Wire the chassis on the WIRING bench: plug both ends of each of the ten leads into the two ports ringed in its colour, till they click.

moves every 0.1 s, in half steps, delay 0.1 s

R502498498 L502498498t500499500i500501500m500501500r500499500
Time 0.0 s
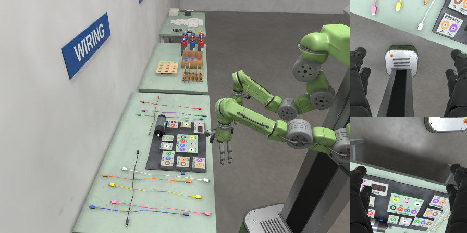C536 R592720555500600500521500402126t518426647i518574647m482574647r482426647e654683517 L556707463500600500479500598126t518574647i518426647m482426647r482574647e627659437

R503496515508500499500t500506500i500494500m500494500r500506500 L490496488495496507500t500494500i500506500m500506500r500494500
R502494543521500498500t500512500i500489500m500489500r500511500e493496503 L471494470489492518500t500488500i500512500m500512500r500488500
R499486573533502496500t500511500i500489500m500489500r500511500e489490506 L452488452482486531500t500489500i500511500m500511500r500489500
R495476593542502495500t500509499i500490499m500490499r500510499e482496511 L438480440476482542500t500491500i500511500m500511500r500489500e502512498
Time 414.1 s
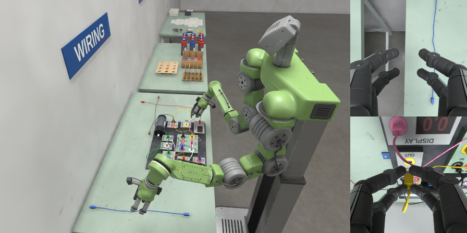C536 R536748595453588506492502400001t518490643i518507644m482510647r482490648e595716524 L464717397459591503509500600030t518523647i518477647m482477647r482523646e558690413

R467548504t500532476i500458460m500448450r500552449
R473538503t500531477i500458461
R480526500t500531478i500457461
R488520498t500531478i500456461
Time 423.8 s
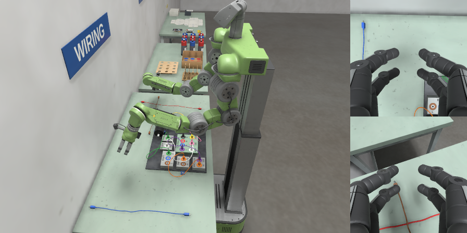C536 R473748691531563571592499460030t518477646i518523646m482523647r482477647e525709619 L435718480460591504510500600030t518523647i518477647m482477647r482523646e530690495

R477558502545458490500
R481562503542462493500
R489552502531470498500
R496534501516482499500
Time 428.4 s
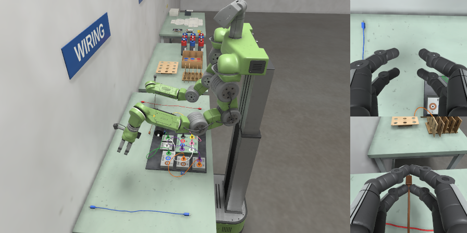C536 R466741687512549586599500487000t518497646i518507647m482508647r482492647e533715611 L435718480460591504510500600030t518523647i518477647m482477647r482523646e530690495

R496386446494510499500t500521488i500470481m500470482r500531481
R495388440500510498500t500521487i500469480m500469481r500532480
R494390434509508498500t500522487i500468480m500468480r500533479
R495394430513504496500t500523486i500467478m500467479r500534478
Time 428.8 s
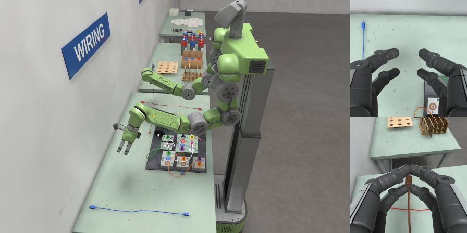C536 R465717675517554582598499480000t518497646i518507646m482508647r482492647e526709609 L435718480460591504510500600030t518523647i518477647m482477647r482523646e530690495

R495398426519502495500t500523485i500466477m500466478r500535477
R494400424525502495500t500524484i500465476m500465476r500536475
R494402422530502493500t500525484i500464475m500464476r500537475
R493406417532500494500t500525483i500463474m500463474r500538473
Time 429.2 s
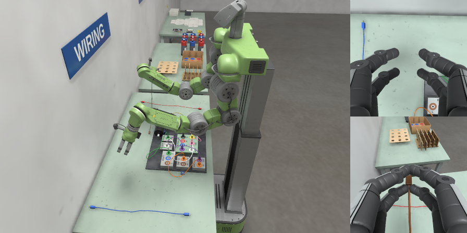C536 R464698662519545587598499479000t518497646i518507646m482508647r482492647e520704602 L435718480460591504510500600030t518523647i518477647m482477647r482523646e530690495

R493410417532498494500t500526483i500462473m500462473r500539472
R495410418532494494500t500527482i500461472m500461472r500540471e484486452
R497408416527490497500t500527481i500460470m500461471r500541470e488484453
R497408416521488498500t500528481i500459470m500460470r500541469e490478453
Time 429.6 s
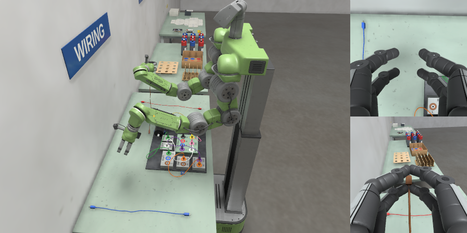C536 R462674642519520596598499481000t518497646i518507646m482508647r482492647e516700592 L435718479460591504510500600030t518523647i518477647m482477647r482523646e530690495

R497406416513484498500t500529480i500458468m500459469r500542468e487468451
R498414422504482499500t500529479i500458467m500458467r500543466
R500434443500486500500t500530478i500457466m500457466r500544465
R500460467498490500500i500456465m500457465r500544464
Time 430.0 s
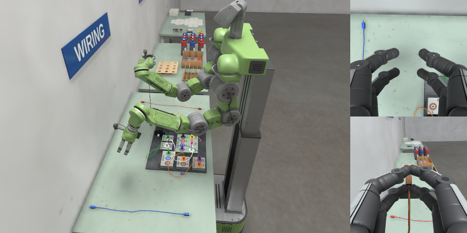C536 R460657626509511599600499491000t518498646i518507646m482508646r482492647e514694582 L435718479460591504510500600030t518523647i518477647m482477647r482523646e530690495

R500482488t500531477i500455463m500456464r500545463
Rm500455463r500546462
Rt500532475i500454461m500454461r500547460
Rt500533475i500453460m500454460r500547459
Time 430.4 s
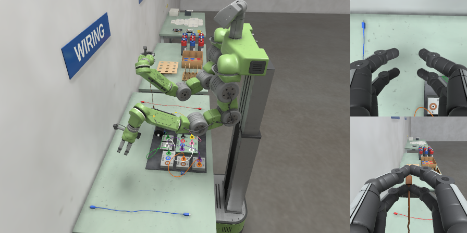C536 R460650619503512599600499497000t518498646i518507646m482508646r482492647e513691579 L435718479460591504510500600030t518523647i518477647m482477647r482523646e530690495

Rt500533474i500453459m500453459r500548458
Rt500534474i500452458m500452458r500548457
Rt500534473i500451456m500452457r500549456
Rt500535472i500451455m500451455r500550454 B498504500
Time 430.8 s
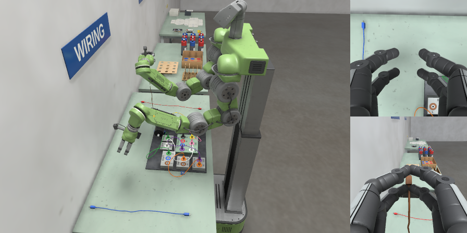C536 R460650619503512599600499497000t518498645i518507646m482508646r482492647e513691579 L435718479460591504510500600030t518523647i518477647m482477647r482523646e530690495

Rt500535471i500450454m500451454r500550453 B494513500
Rt500536471i500450453m500450453r500551452 B489524500
Rt500536469i500449451m500450451r500551450 B485534500
Ri500449450 B481543500
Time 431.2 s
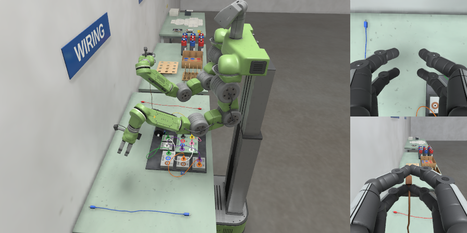C536 R461650616503513599600499497000t518498645i518507646m482508646r482492647e515691574 L437717476460591503510501600030t518523647i518477647m482477647r482523646e532690490

B478550500
B476555500
Rt500536470 B475557500
B475557500
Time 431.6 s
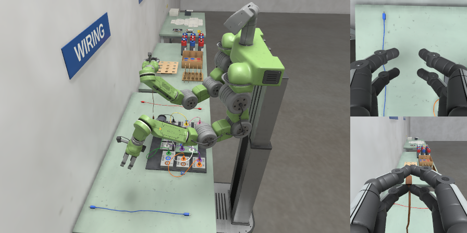C536 R469649593503512599600499497000t518499645i518507646m482508646r482492647e522691552 L444718453460591504509500600030t518523647i518477647m482477647r482523646e539690468

B476554500
B478549500
Rm500449451 B480543500
B484535500
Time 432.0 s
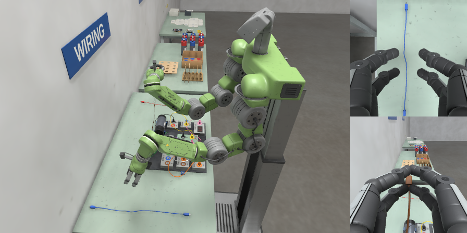C536 R477649568503512599600499497000t518499645i518507646m482508646r482492647e531691528 L452718428460591504510500600030t518523647i518477647m482477647r482523646e547690444

B489526500
B494515500
hold
hold
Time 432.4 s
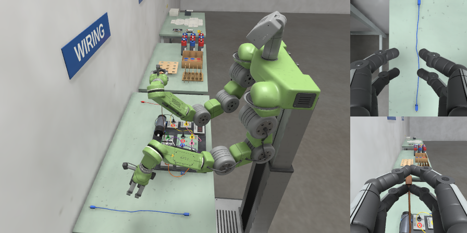C536 R481649555503512599600499497000t518499645i518507646m482508646r482492647e535691516 L457718416459591504510500600030t518523647i518477647m482477647r482523646e551690432

hold
hold
hold
hold
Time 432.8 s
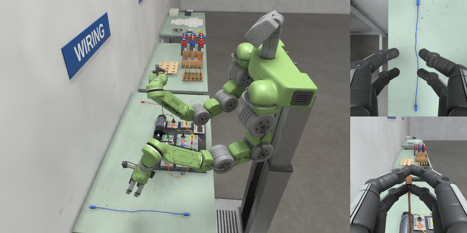C536 R480650558503512599600499497000t518499645i518507646m482508646r482492647e535691516 L456718418460591503510501600030t518523647i518477647m482477647r482523646e551690432

hold
hold
hold
hold
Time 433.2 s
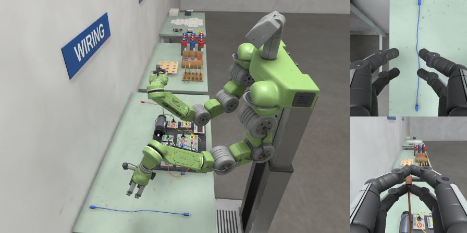C536 R481649556503512599600499497000t518499645i518507646m482508646r482492647e535691516 L457718416460591504510500600030t518523647i518477647m482477647r482523646e551690432

hold
hold
R504498499
hold
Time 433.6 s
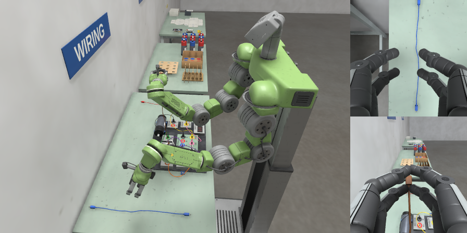C536 R481650557503512599600499497000t518499645i518507646m482508646r482492647e535691516 L456718417460591504510500600030t518523647i518477647m482477647r482523646e551690432

R500500502
R491500502498498502500
R482498501496496501500
R468496496492492501500
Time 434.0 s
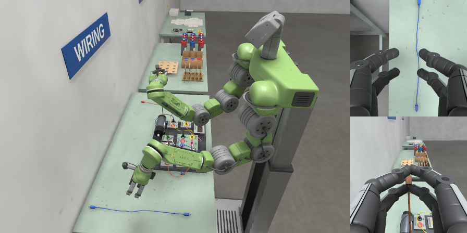C536 R480650556503512599600499497000t518499645i518507646m482508646r482492647e534691516 L456718416460591504510500600030t518523647i518477647m482477647r482523646e551690432

R454498494489488502500
R435498488484486501500
R416496482480482498500
R398494479476478498500
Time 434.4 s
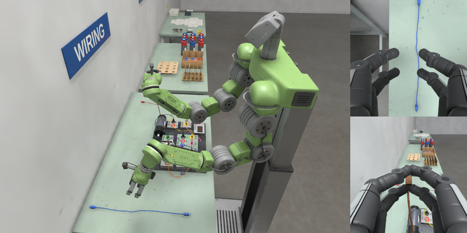C536 R469650554496520598600500505000t518499645i518507646m482508646r482492647e529685515 L457718417460591504510500600030t518523647i518477647m482477647r482523646e551690432

R388498477474476497500
R391498476478478498500
R398496477482480499500
R410496479488480498500
